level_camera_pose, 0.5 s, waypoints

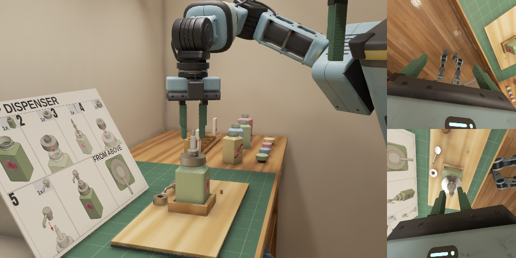R 0 163 814, 1 100 1, 99 -1 15, 28. L 221 -7 476, 0 100 0, -42 0 91, 110. Base. Camera 349, 0 19 98, 100 0 0
R500541454501600501599499515028 L555498369500600500458500591110 B500500500

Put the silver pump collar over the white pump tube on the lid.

R493538455501600501569499573046
